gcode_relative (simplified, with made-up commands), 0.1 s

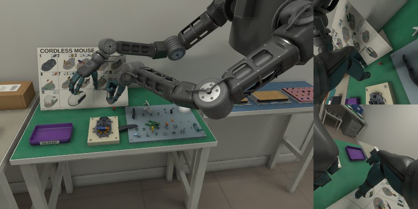R 701 -184 114, 21 -1 -98, 75 65 15, 96, tips 15 -12 123, 21 106 124, 4 106 125, -13 107 122. L 583 -139 84, 37 0 -93, -26 96 -11, 7, tips 15 -31 124, 15 -63 125, 6 -44 74, -10 -40 66. Base. Camera 581 784 587, -19 -84 -50, -98 19 5

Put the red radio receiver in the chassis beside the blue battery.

T1 G91 G1 X2.6 Y-0.8 Z0.4 A0.0 B0.0 C0.5 S96.0
T2 G91 G1 X-2.5 Y-9.9 Z-10.8 A1.5 B-1.9 C-5.5 S7.5
